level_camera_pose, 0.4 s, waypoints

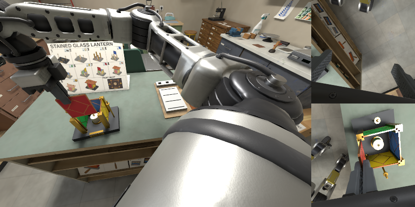R -293 238 243, 0 100 0, -27 0 96, 2. L -247 161 -80, 0 100 0, -60 0 -80, 110. Base. Head -53 47. Camera 461, 0 73 69, 100 0 0
R427560311500600500473500596002 L438540230500600500440500420110 B500500500 E500500

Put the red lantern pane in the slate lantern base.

R427562311500600500473500596000
